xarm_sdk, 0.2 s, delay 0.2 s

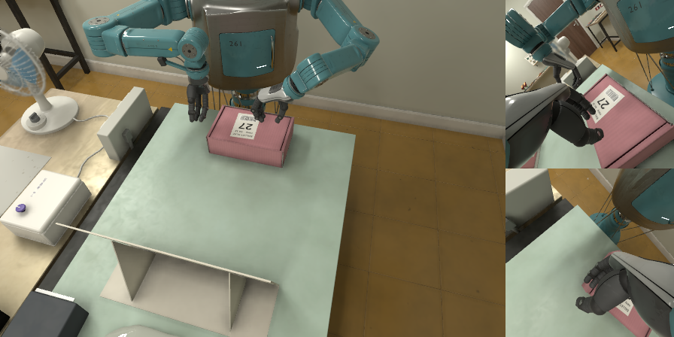R 489 -193 142, 60 -23 -77, -71 28 -64, 30, tips 15 24 124, 21 69 125, 4 69 125. L 530 30 150, -1 -4 -100, 38 92 -4, 30, tips 15 -24 124, 21 -70 126, 4 -69 125. Base. Camera 1286 -83 850, -63 5 -78, 11 99 -3
right.set_servo_cartesian([489.3, -192.6, 142.4, -140.0, 0.3, -111.5])
right.set_gripper_position(266)
right.move_thumb(14.9, 24.2, 124.4)
right.move_index(21.0, 69.4, 125.2)
right.move_middle(4.3, 69.3, 124.9)
left.set_servo_cartesian([530.0, 30.1, 150.0, -177.4, 0.1, 157.7])
left.set_gripper_position(266)
left.move_thumb(15.2, -24.3, 124.2)
left.move_index(21.2, -69.5, 125.5)
left.move_middle(4.0, -69.3, 125.2)
base.move(0.0, 0.0, 0.0)

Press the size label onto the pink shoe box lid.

right.set_servo_cartesian([489.1, -192.9, 142.4, -139.9, 0.2, -111.5])
right.set_gripper_position(265)
right.move_thumb(15.0, 24.3, 124.4)
right.move_index(21.0, 69.1, 125.2)
right.move_middle(4.3, 69.2, 124.9)
left.set_servo_cartesian([544.1, 114.5, 158.3, -177.5, -0.1, 157.6])
left.set_gripper_position(264)
left.move_thumb(14.9, -24.0, 124.4)
left.move_index(21.2, -68.9, 125.7)
left.move_middle(3.9, -69.8, 125.8)
base.move(0.2, -0.1, 0.0)
